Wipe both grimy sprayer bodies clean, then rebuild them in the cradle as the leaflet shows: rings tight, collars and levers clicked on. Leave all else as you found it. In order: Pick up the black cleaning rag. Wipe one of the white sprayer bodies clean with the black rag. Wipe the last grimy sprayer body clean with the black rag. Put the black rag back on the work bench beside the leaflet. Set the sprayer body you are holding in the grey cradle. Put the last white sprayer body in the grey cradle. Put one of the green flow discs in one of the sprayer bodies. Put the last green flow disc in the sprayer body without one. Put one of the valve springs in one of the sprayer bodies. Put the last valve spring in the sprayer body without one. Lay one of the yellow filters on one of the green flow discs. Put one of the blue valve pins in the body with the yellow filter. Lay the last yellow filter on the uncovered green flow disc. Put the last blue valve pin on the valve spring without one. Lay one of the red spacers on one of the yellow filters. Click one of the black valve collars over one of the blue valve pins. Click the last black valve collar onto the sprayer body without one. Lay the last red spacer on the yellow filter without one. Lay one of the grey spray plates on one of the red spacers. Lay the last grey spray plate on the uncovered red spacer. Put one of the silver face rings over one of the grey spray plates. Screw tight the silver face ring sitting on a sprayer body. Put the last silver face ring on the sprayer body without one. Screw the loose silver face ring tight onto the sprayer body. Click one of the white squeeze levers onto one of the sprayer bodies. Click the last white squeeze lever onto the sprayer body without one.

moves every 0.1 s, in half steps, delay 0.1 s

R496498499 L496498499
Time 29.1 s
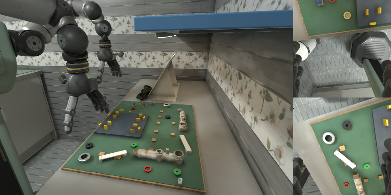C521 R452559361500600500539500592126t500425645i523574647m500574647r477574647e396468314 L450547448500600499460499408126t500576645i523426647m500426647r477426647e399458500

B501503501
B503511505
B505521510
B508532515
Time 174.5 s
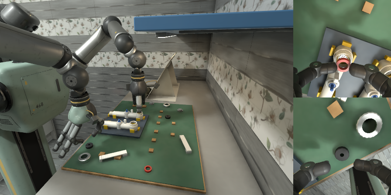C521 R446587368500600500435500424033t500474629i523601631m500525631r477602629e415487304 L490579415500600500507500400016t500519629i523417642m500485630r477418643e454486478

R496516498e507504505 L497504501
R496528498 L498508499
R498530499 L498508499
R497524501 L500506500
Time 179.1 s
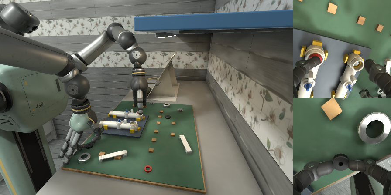C521 R446593368500600500435500424020t500479629i523593637m500516630r477590640e418490305 L492574405502595470507470405070t500545644i523399631m500457645r477397629e455493493

L498498499500500500500
hold
hold
hold
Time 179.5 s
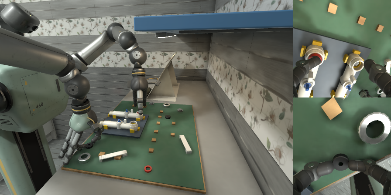C521 R446593368500600500435500424020t500479629i523593637m500516630r477590640e418490305 L492574404502595470507470405070t500545644i523399631m500457645r477397629e455493493

hold
hold
L497502501
L497506501
L498512499
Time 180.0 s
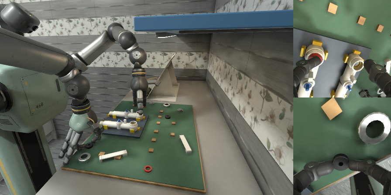C521 R446593368500600500435500424020t500479629i523593637m500516630r477590640e418490305 L492574405502595470507470405069t500545644i523399631m500458645r477397629e456493493

L498516499m500498501
L498516499
L498516499m500494502
L498518499m500493502
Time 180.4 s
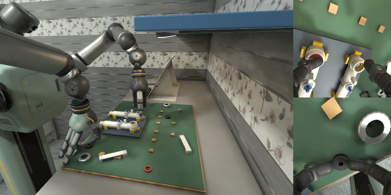C521 R446593368500600500435500424020t500479629i523593637m500516630r477590640e418490305 L492575404503595470507470405065t500545644i523399631m500462644r477397629e456493493

L497520501m500491503
L497520501m500489503
Lm500487503
L498520499m500485503
L498522499m500484503
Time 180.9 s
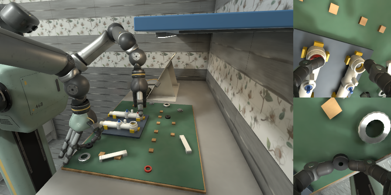C521 R446593368500600500435500424020t500479629i523593637m500516630r477590640e418490305 L492576405503596471507471405063t500545644i523399631m500464643r477397629e456493493

L497522501m500482503
Lm500481503
Lm500479503
Lm500478503
Lm500476503
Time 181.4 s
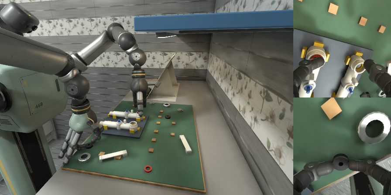C521 R446593368500600500435500424020t500479629i523593638m500516630r477590640e418490305 L492576404503596471507471405063t500545644i523399631m500464643r477397629e456493492

Lm500485502
L497520501m500486501
Lm500486501
hold
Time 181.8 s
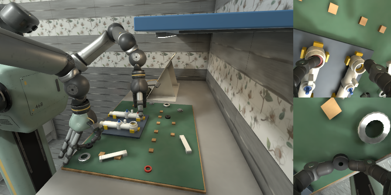C521 R446593368500600500435500424020t500479629i523592638m500516630r477590640e418490305 L492576404503596471507471405070t500545644i523399631m500457645r477397629e456493492

hold
L494520504492500503500
L491518505490502504500
L491516505
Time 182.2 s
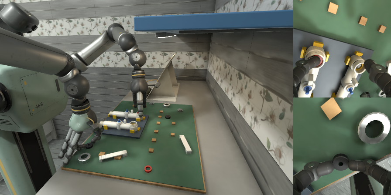C521 R446593367500600500435500424020t500479629i523592638m500516630r477590640e418490305 L492576404503595470507470405070t500545644i523399631m500457645r477397629e456494493

L492514503
L493510501
L493508501m500485501
L494504504
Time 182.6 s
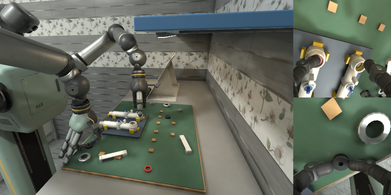C521 R446593368500600500435500424020t500479629i523593638m500516630r477590640e418490305 L492576404502595468506468405071t500545644i523399631m500457646r477397629e456494494

L494502504
L497500503
L495496507m500489499
L493494527m500491499
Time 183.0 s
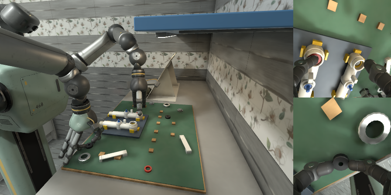C521 R446593367500600500435500424020t500479629i523593638m500516630r477590640e418490305 L491575405501595468506468406078t500545644i523399631m500450647r477397629e456494496

L493494543m500496499
L495496533m500501499
Lm500509500
Lm500510500
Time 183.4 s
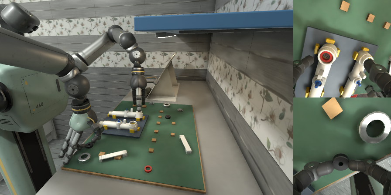C521 R446593368500600500435500424020t500479629i523593638m500516630r477590640e418490305 L490574411501594467507467406080t500545644i523399630m500447646r477397629e453495501

Lm500508500
L497500501t500499498i500499499m500502501
L500502506501506498500t500495493m500503498
L499506513503514499500t500492489m500506494
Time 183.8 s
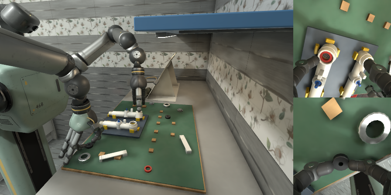C521 R446593368500600500435500424020t500479629i523592638m500516630r477590640e418490305 L490575412501594467505467406070t500543642i523399631m500456646r477397629e453495502

L498508514503518499500t500490487i500498498m500509489
L497508514503518499500t500490491m500510487
L497506514500518500500t500493494m500510490
L498506514500518500500m500505495
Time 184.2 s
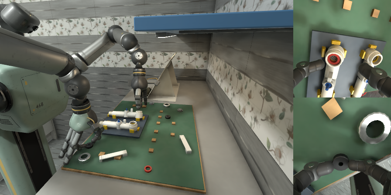C521 R446593368500600500435500424020t500479629i523592638m500516630r477590640e418490305 L490576415497595468491468406045t500532630i523400631m500469632r477397629e453495502

L498508514503518499500t500498499m500503498
L497508512503516499500t500498501m500504500
L498504506500510500500t500507508i500498498m500505499r500501501
Lt500500502i500497497m500502500r500500499
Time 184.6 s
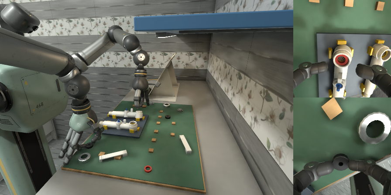C521 R446593368500600500435500424020t500479629i523592638m500516630r477590640e418490305 L490578417494595470481469407039t500530630i523400631m500473631r477397629e453496503

Lt500498499r500500499
Lr500499499
Li500496496r500499500
hold
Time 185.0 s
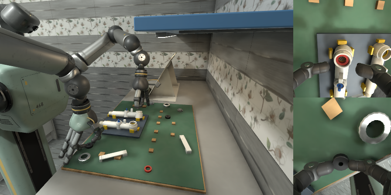C521 R446593368500600500435500424020t500479629i523592638m500516630r477590640e418490305 L490578417493595470481469407037t500529629i523400632m500474630r477397628e453496503

L496500498
L495510496
L496522494501500498500
L496522494
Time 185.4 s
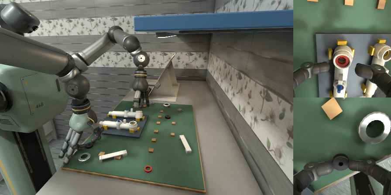C521 R446593368500600500435500424020t500479629i523592638m500516630r477590640e418490305 L490580417493595470481469407037t500528629i523400631m500474630r477397629e454496502

L496514494e506500491
L497506497
hold
hold
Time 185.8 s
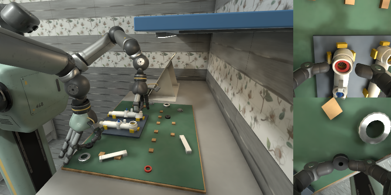C521 R446593368500600500435500424020t500479629i523592638m500516630r477590640e418490305 L490583416494595470480469407037t500528629i523400631m500474630r477397629e455497501

hold
Lt500497500i500498498m500503500
Lt500494500m500505500
Lt500491500
Lt500497500i500497497m500505500
Lt500501500m500505500
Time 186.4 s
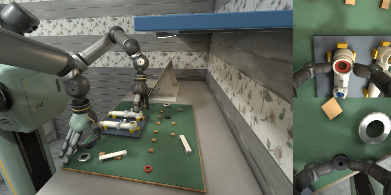C521 R446593368500600500435500424020t500479629i523592638m500516630r477590640e418490305 L490583416494595470480469407027t500523629i523401632m500478631r477397629e455497501

Lt500502499i500497497m500503499
Lt500499498i500499499m500504497r500502502
Li500500499m500503498r500504503
Lt500496499i500501500m500504499r500504504
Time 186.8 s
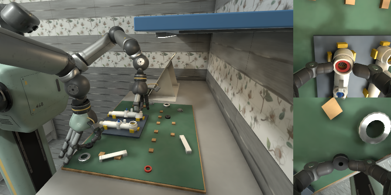C521 R446593368500600500435500424020t500479629i523592638m500516630r477590640e418490305 L490583416494595470480469407026t500524628i523402633m500481629r477398630e455497502

Lr500503503
Li500498499r500505504
Lm500504499r500503502
Lt500497499m500505499r500501500
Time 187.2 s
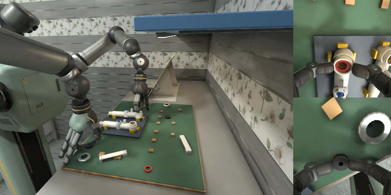C521 R446593368500600500435500424020t500479629i523592638m500516630r477590640e418490305 L490583416494595470480469407025t500523628i523406637m500481630r477402634e455497502

Li500499499
hold
L498498499503500499500i500501501
L498494499507498494500i500502502
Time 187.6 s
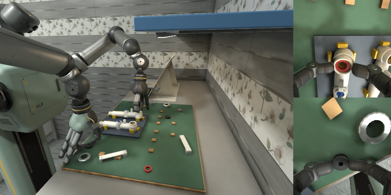C521 R446593368500600500435500424020t500479629i523592638m500516630r477590640e418490305 L490583416494595470480470407024t500523629i523404634m500481630r477408638e455496501

L497492497512498492500
L494490493519500490500t500495499i500500499m500506498r500496497
L496490494523500490500t500495498i500499499m500507497
L496492494525498491500t500494498i500501501m500508496r500497498
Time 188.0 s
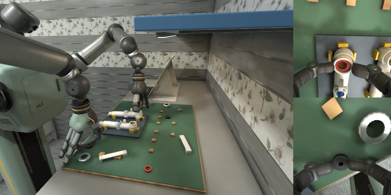C521 R446593368500600500435500424020t500479629i523592638m500516630r477590640e418490305 L490582416499598479480479404024t500523629i523405636m500481631r477408638e454492496

L497494492527498492500i500506504m500509496r500499499
L497496492528498494500t500493497i500505504m500510495
L496500494525498497500m500511495r500501501
L499504497512500503500t500492496i500503502m500512494r500504503
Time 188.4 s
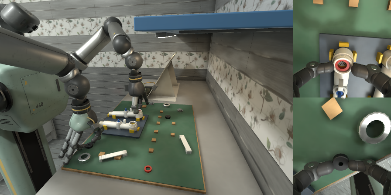C521 R446593368500600500435500424020t500479629i523592638m500516630r477590640e418490305 L489581415505600499481500402024t500522629i523409638m500481631r477406637e454486480

L500506500504500506500i500501500m500513494r500505503
L499506502501500507500t500491496m500514493r500503502
L499506502500500506500i500503502r500502501
L500506500500500504500i500507504r500504503
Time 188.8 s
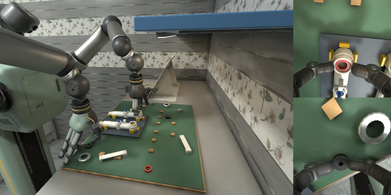C521 R446593368500600500435500424020t500479629i523593638m500516630r477590640e418490305 L489582414501600505481506402024t500522629i523410639m500481631r477411640e455486474

L500504500500500504500
Rt500503499m500494497 L499502502501500503500
L497502501501500503500i500503501r500499499
Lt500492496i500503501
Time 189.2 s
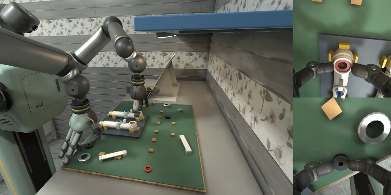C521 R446593368500600500435500424020t500479629i523592638m500516630r477590640e418490305 L490583414498600506481505402024t500522629i523417643m500481631r477414642e456487473

hold
Li500503501
hold
Lt500496498i500501500m500507497r500497498
Lt500500501i500498499m500501500r500499500
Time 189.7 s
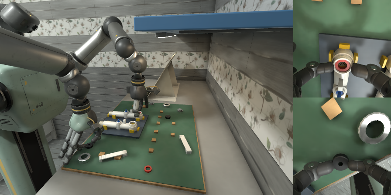C521 R446593368500600500435500424020t500478629i523592638m500516630r477590640e418490305 L490583414498600506481505402024t500522629i523422645m500481631r477416643e456487473

Lt500501500m500499500
hold
Lt500502500m500498500
Lt500502500i500498500m500498500
Lt500506500i500496498m500494500r500497498
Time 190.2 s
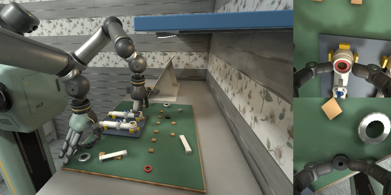C521 R446593368500600500435500424020t500478629i523593638m500516630r477590640e418490305 L490583414497600506481506402027t500524629i523419644m500479631r477416643e456487473

Lt500504500
Lt500502500i500490494m500497500r500490494
Li500487492r500489492
Li500487492r500489492
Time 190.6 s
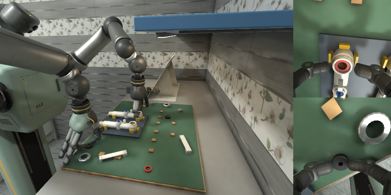C521 R446593368500600500435500424020t500478629i523592638m500516630r477590640e418490305 L490583414497600506480506402035t500527629i523410638m500475631r477408638e456487473

Li500489492r500491493
Li500493494r500494495
Li500496496r500496496
Li500497497
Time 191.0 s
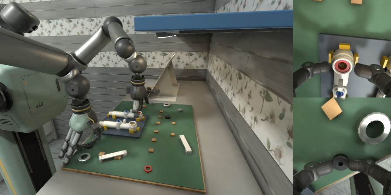C521 R446593368500600500435500424020t500478629i523592638m500516630r477590640e418490305 L490583414498600506480506402035t500527629i523401632m500475631r477399631e456487473

R497488501 L506492502499498497500t500499500i500497498m500501499
R497466501 L516480504500496494500i500498498
R504438506 L543480511501490487500i500497497
R515412517 L581494518502482479500
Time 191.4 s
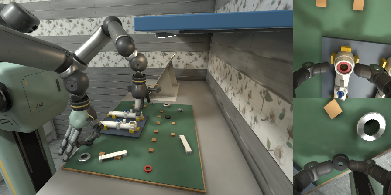C521 R446586368500600500435500424020t500478629i523592638m500516630r477590640e415487304 L494581415502600506485506401033t500526629i523399631m500475630r477398629e455486473

R535420540 L607508524502476473500
R561460568e534476576 L613512525501474470500
R577488586e555488598 L602516524500478474500e525534491
R582498590 L578520521500484478500e526534495
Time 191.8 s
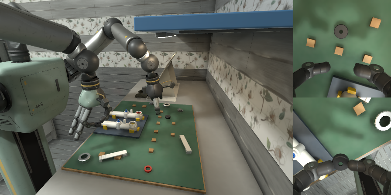C521 R456576378500600500435500424020t500478629i523592638m500516630r477590640e416482313 L516582419518598509502509400033t500526629i523398629m500475630r477398629e458489470

R568506577 L545516512499490487500
R547516554 L516506502499496493500
R527516530
R510508513
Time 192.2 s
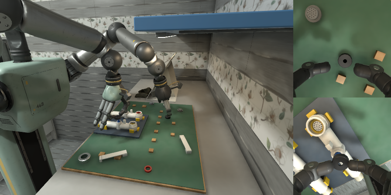C521 R470578394499600500435499424020t500478629i523592638m500516630r477590640e427483332 L525586422525596509509507401033t500526629i523398629m500475630r477398629e461494470

hold
hold
hold
hold
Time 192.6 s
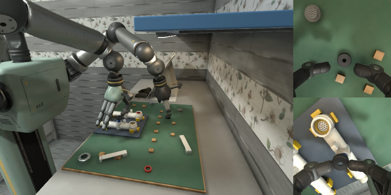C521 R471579394500600500435500424020t500478629i523592638m500516630r477590640e429484334 L525585421525596509509507401033t500526629i523398629m500475630r477398629e461494470

hold
R497498497
hold
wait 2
R494500498 L498514499t500499500m500501500
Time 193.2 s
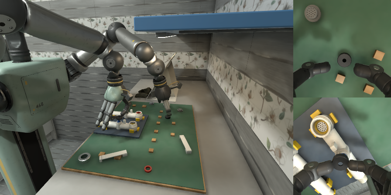C521 R471579394500600500435500424020t500478629i523592638m500516630r477590640e429484333 L525586421525596509509507401033t500526629i523398629m500475630r477398629e461494470

R493502497 L497530497i500500501m500502499r500500501e517526496
R494506498 L499532497t500496499i500504503m500506498r500503503e520532499
R496510500 L502522501t500500499i500501500m500501500r500500501e514526502
R497510501 L500510500t500497499i500501501m500504499r500502502e509516499
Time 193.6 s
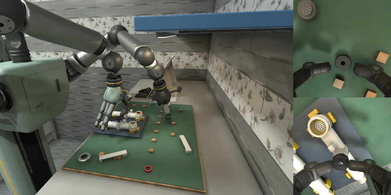C521 R470580394500600500435500424020t500478629i523592638m500516630r477590640e429484332 L525591421525596509509507401028t500524629i523400632m500479629r477399630e464499470

R498510499 Lt500501501m500498502r500499499
R496510498 Lm500498501r500499499
R496512498t500504498m500495498 L497498501i500497497
R498516499 Lr500497497
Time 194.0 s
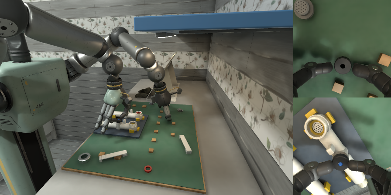C521 R470582394500600500435500424020t500478629i523592638m500516630r477590640e430485332 L525592421525596509509507401028t500524629i523400631m500478630r477400631e465499471

R498520499 Li500498498
R498524499 Li500496497
R498530499
R496530498 Li500498498
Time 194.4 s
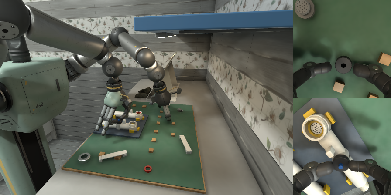C521 R470584394501600501435501424021t500479627i523592638m500517628r477590640e431487332 L525592421525596509509507401030t500525629i523400631m500477630r477399631e465499471

hold
R496518498
R496504498
R496494498
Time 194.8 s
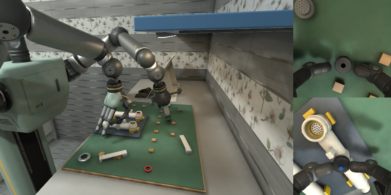C521 R470584394501600501435501424021t500479626i523592638m500517627r477590640e431487332 L525592421525596509509507401030t500525629i523397629m500477630r477399631e465499471

R496490498
hold
R496498498
hold
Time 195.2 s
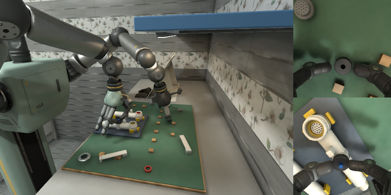C521 R470583394500600500435500424020t500479629i523592638m500516630r477590640e430486332 L525592421525596509509507401031t500525629i523397629m500477630r477399631e465499471

R498500499
hold
hold
hold
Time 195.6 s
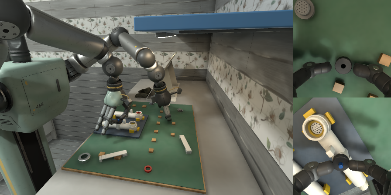C521 R470583394500600500435500424020t500479629i523592638m500516630r477590640e431486332 L525592421525596509509507401031t500525629i523397629m500477630r477399631e465499471

Rt500502499m500497498r500501499 Lt500496499m500503500r500498498
Rt500500501m500499500r500501500 Lt500495499m500505500
Rt500499500m500501500
Rr500501499 Lt500496500m500505500
Rt500498500m500502500 Lm500505500
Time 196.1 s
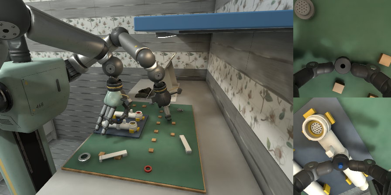C521 R470583394500600500435500424021t500478629i523592638m500517630r477589640e431486332 L525592421525596509509507401021t500521629i523397629m500482630r477400632e465499471

Rt500498500m500502500r500499501 Lt500497500
Rt500495500m500504500r500498502 Lt500501499i500501501m500502499r500498498
Rt500496500i500501499m500505500r500501499 Lt500499498i500505505m500505497r500501500
Rt500499500i500506495r500508494 Li500506505r500504503
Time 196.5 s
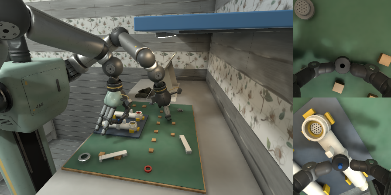C521 R470584394500600500435500424028t500475629i523591638m500520630r477588640e431486332 L525592421525596509509507401020t500521629i523399630m500483631r477401633e465499471

Ri500508494r500511491 Lt500496498i500506505m500506497r500504504
Ri500509493r500510492 Li500506505r500503502
Ri500506495r500507494 Li500506505r500502501
Rr500505496 Li500506504m500506498r500503502
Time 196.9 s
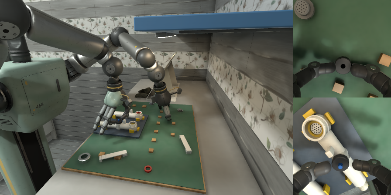C521 R470584394500600500435500424030t500475629i523601631m500522630r477599632e431486332 L525592421525596509509507401020t500521629i523406636m500483630r477408637e465499471

Ri500502498 Li500503502r500505503
hold
Ri500503497 Li500503502r500504503
Lr500505503
R498488499 L494490500
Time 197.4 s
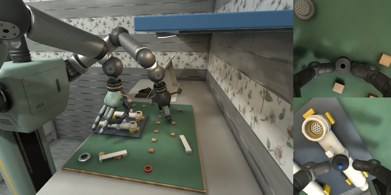C521 R470584394500600500435500424030t500475629i523600631m500522630r477602629e431486332 L525592421525596509509507401020t500521629i523409639m500483631r477411639e465499471

R499470497498498499500 L487476499r500501501
R511466474499492497500 L464462503r500502501
R531478439498482495500e479484478 L431454511
R546488413496478494500 L410450515r500499499
